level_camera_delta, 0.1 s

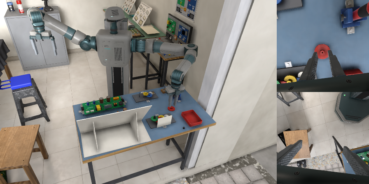R -650 670 1330, 0 100 0, 100 0 -5, 128. L 285 971 1140, 0 100 0, 93 0 36, 32. Base. Camera 1013, 2 60 80, 100 -3 0

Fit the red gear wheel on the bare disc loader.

R500500500 L499504500500500500500 B500500500
